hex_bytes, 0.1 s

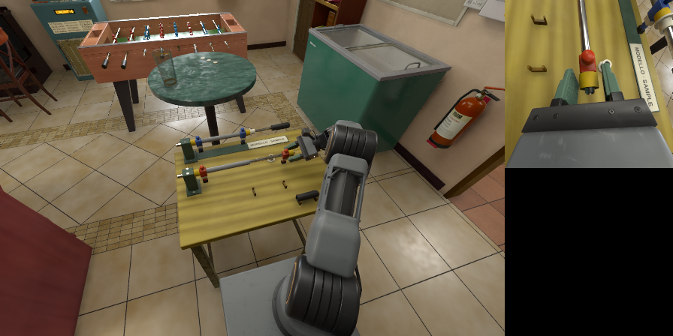R 154 613 608, -88 47 -7, -26 -34 90, 40. Camera 692, 0 75 66, 100 0 0

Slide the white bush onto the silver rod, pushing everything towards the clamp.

7FD8067B28018017FF938
